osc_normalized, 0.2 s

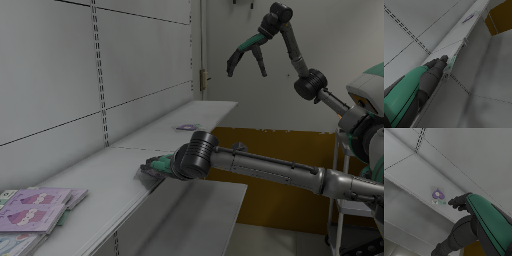R 502 -130 1335, 0 0 -100, 100 0 0, 96, tips 15 -12 123, 21 106 124, 4 106 125, -13 107 122, -28 104 102. L 598 350 1101, 23 -25 -94, -64 68 -34, 27, tips 55 -104 74, 27 -142 99, 6 -149 106, -18 -144 98, -40 -121 88. Camera 351 974 1426, 30 -92 -25, -95 -30 -3

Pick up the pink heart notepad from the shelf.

[0.000, 0.000, 0.000, 0.000, 0.000, 0.000, -1.00, 0.000, 0.000, 0.000, 0.000, 0.000, 0.000, 0.000, 0.000, 0.000, 0.000, 0.000, 0.000, 0.000, 0.000, 0.000, -0.027, -0.058, 0.096, 0.009, 0.004, 0.179, 0.40, 0.000, 0.000, 0.000, 0.001, -0.009, -0.013, -0.012, -0.023, -0.026, 0.000, 0.000, 0.000, 0.000, 0.000, 0.000]
